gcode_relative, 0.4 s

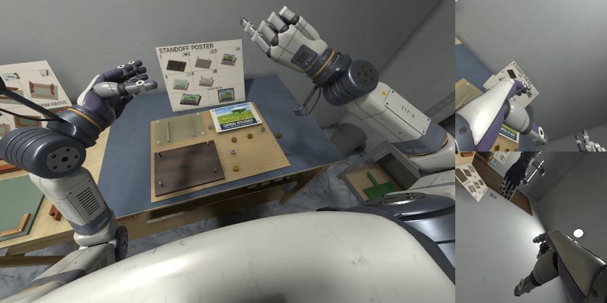R 505 -207 451, 97 19 17, -24 90 36, 72, tips 15 -12 123, 16 106 124, 6 44 74, -10 40 66, -21 39 60. L 485 75 398, 32 -95 7, -94 -31 10, 96, tips 15 12 123, 21 -106 124, 4 -106 125, -13 -107 122, -28 -104 102. Base. Head -15 56. Camera 118 -18 583, 54 -14 -83, -26 -97 0

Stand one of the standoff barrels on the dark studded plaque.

T1 G91 G1 X47.0 Y-29.7 Z-94.9 A38.0 B34.8 C5.4 S71.8
